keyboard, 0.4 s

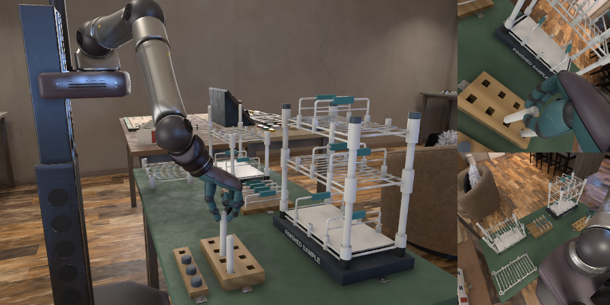R -17 335 773, 0 100 0, 91 0 40, 8, tips 16 34 124, 23 56 125, 6 58 125, -10 40 61, -21 39 55. Base. Camera 481, 0 23 97, 100 1 0

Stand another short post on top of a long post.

> d21 r31 w85 q6 x8 ring 0 1 -3 little 0 1 -2
